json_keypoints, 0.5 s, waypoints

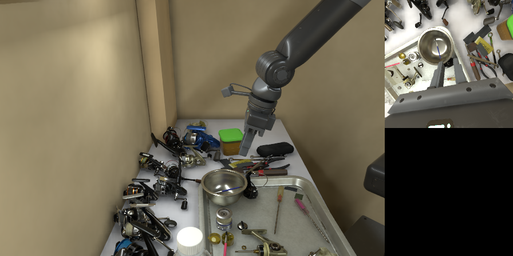R 342 503 900, 22 18 -96, 64 -77 0, 24. Camera -125 1036 1295, 71 -56 -43, -63 -78 -5
{"arm": {"points": [315.2, 480.9, 1014.5, 328.0, 519.6, 899.5, 356.1, 486.2, 899.7]}}

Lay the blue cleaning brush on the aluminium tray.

{"arm": {"points": [306.0, 511.8, 975.4, 318.9, 553.0, 861.3, 348.4, 520.7, 861.4]}}
